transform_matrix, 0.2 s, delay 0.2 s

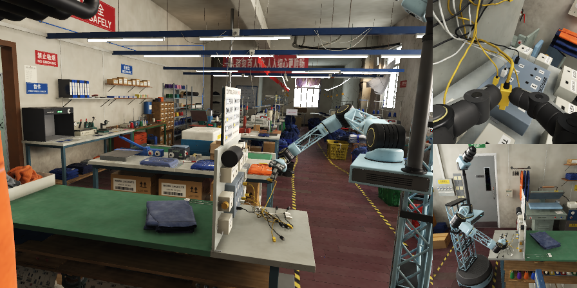R 648 -107 209, -1 92 -38, -33 36 87, 8, tips 0 -16 175, 30 94 176, 0 15 177, -30 95 176. Base. Camera 7 1655 702, 50 -85 -15, -86 -51 3
matrix: -0.945 -0.327 -0.011 0.648 -0.135 0.360 0.923 -0.107 -0.298 0.873 -0.385 0.209; gripper: 0.008; thumb: 0.000 -0.016 0.175; index: 0.030 0.094 0.176; middle: 0.000 0.015 0.177; ring: -0.030 0.095 0.176
base: 0.000 0.000 0.000

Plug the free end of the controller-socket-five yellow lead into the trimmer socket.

matrix: -0.970 -0.241 -0.033 0.648 -0.054 0.079 0.995 -0.107 -0.237 0.967 -0.090 0.203; gripper: 0.000; thumb: 0.000 0.002 0.167; middle: 0.000 -0.014 0.162; ring: -0.030 0.094 0.176
